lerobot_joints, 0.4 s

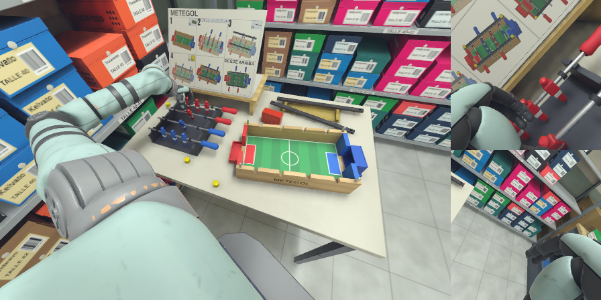R joints 128 79 -104 115 -115 75 -136, 502 -214 327, 0 0 -100, 100 0 0, 81, tips 13 -10 103, 18 89 104, 3 90 105. L joints -29 75 29 98 82 -59 39, 353 627 97, 1 0 -100, -91 -42 0, 34, tips 13 -16 105, 18 -62 105, 3 -62 105. Torso joints 254. Base. Head 48 49. Camera 102 59 552, 35 49 -80, 74 -67 -8
{"right_j1.pos": 127.6, "right_j2.pos": 79.3, "right_j3.pos": -103.8, "right_j4.pos": 115.2, "right_j5.pos": -115.0, "right_j6.pos": 74.6, "right_j7.pos": -136.5, "right_grip.pos": 100, "right_thumb_x.pos": 12.6, "right_thumb_y.pos": -10.3, "right_thumb_z.pos": 103.3, "right_index_x.pos": 17.8, "right_index_y.pos": 89.0, "right_index_z.pos": 104.3, "right_middle_x.pos": 3.4, "right_middle_y.pos": 89.6, "right_middle_z.pos": 105.3, "left_j1.pos": -29.0, "left_j2.pos": 74.8, "left_j3.pos": 29.0, "left_j4.pos": 98.4, "left_j5.pos": 82.0, "left_j6.pos": -59.2, "left_j7.pos": 38.8, "left_grip.pos": 42, "left_thumb_x.pos": 13.1, "left_thumb_y.pos": -15.9, "left_thumb_z.pos": 104.6, "left_index_x.pos": 17.6, "left_index_y.pos": -61.9, "left_index_z.pos": 105.3, "left_middle_x.pos": 3.5, "left_middle_y.pos": -62.3, "left_middle_z.pos": 105.2, "t1.pos": 253.5, "forward.pos": 0.0, "left.pos": 0.0, "turn_left.pos": 0.0, "pan.pos": 47.7, "tilt.pos": 48.7}

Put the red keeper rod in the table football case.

{"right_j1.pos": 127.6, "right_j2.pos": 79.3, "right_j3.pos": -103.8, "right_j4.pos": 115.2, "right_j5.pos": -115.0, "right_j6.pos": 74.6, "right_j7.pos": -136.5, "right_grip.pos": 100, "right_thumb_x.pos": 12.6, "right_thumb_y.pos": -10.3, "right_thumb_z.pos": 103.3, "right_index_x.pos": 17.8, "right_index_y.pos": 89.0, "right_index_z.pos": 104.3, "right_middle_x.pos": 3.4, "right_middle_y.pos": 89.6, "right_middle_z.pos": 105.3, "left_j1.pos": -25.9, "left_j2.pos": 72.6, "left_j3.pos": 23.6, "left_j4.pos": 96.8, "left_j5.pos": 77.8, "left_j6.pos": -56.1, "left_j7.pos": 38.0, "left_grip.pos": 28, "left_thumb_x.pos": 13.1, "left_thumb_y.pos": -20.9, "left_thumb_z.pos": 104.6, "left_index_x.pos": 17.6, "left_index_y.pos": -56.0, "left_index_z.pos": 105.3, "left_middle_x.pos": 3.5, "left_middle_y.pos": -56.3, "left_middle_z.pos": 105.2, "t1.pos": 253.5, "forward.pos": 0.0, "left.pos": -0.1, "turn_left.pos": 0.0, "pan.pos": 47.7, "tilt.pos": 48.7}
